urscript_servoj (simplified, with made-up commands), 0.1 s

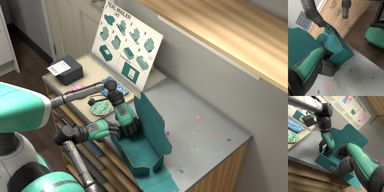R joints 34 3 -71 110 -31 -101 70, 418 90 927, 41 -4 -91, 90 -13 41, 39, tips 15 20 124, 21 73 125, 4 74 126, -12 77 121, -28 79 109. L joints 47 25 -36 71 77 -83 -85, 536 120 837, 15 -4 -99, 23 97 0, 3, tips 14 -40 123, 21 -58 123, 4 -58 123, -12 -58 121, -27 -62 109. Torso joints 284. Base. Camera -104 -717 2083, 47 53 -70, 75 -66 1
right: servoj([0.5959, 0.0578, -1.2438, 1.9201, -0.5488, -1.7587, 1.2255])
right: rq_move(151)
right: set_thumb([0.015, 0.020, 0.124])
right: set_index([0.021, 0.073, 0.125])
right: set_middle([0.004, 0.074, 0.126])
right: set_ring([-0.012, 0.077, 0.121])
right: set_little([-0.028, 0.079, 0.109])
left: servoj([0.8140, 0.4415, -0.6369, 1.2395, 1.3392, -1.4450, -1.4843])
left: rq_move(246)
left: set_thumb([0.014, -0.040, 0.123])
left: set_index([0.021, -0.058, 0.123])
left: set_middle([0.004, -0.058, 0.123])
left: set_ring([-0.012, -0.058, 0.121])
left: set_little([-0.027, -0.062, 0.109])
set_torso([0.284])
set_base([0.000, 0.000, 0.0000])

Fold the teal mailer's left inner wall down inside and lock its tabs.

right: servoj([0.6012, 0.0121, -1.2537, 1.8474, -0.5736, -1.7478, 1.2535])
right: rq_move(139)
right: set_thumb([0.015, 0.018, 0.125])
right: set_index([0.021, 0.077, 0.125])
right: set_middle([0.004, 0.076, 0.125])
left: servoj([0.8118, 0.4408, -0.6395, 1.2361, 1.3344, -1.4404, -1.4850])
left: rq_move(255)
left: set_thumb([0.020, -0.075, 0.103])
left: set_index([0.020, -0.042, 0.116])
left: set_middle([0.005, -0.051, 0.120])
left: set_ring([-0.012, -0.054, 0.120])
set_base([0.000, 0.000, -0.0004])
